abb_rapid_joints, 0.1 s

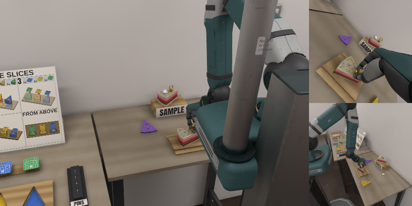R joints -15 52 141 -50 0, 405 108 72, 0 0 -100, 97 26 0, 3, tips 15 33 125, 16 59 125, 6 44 73. Torso joints 770. Base. Camera -562 445 785, 84 -16 -51, -17 -98 2
MoveAbsJ [-15.0,51.8,141.0,-49.9,0.3], vmax, fine, tool0;
g_MoveTo 3.4;
Set_thumb [15.3,32.7,124.6];
Set_index [16.4,58.5,125.5];
Set_middle [6.5,43.8,73.1];
Set_torso [769.8];
Set_base [0.0,0.0,0.0];

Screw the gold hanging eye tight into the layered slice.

g_MoveTo 8.3;
Set_thumb [16.3,28.8,124.6];
Set_index [15.4,63.6,125.5];
Set_middle [6.5,43.7,72.4];
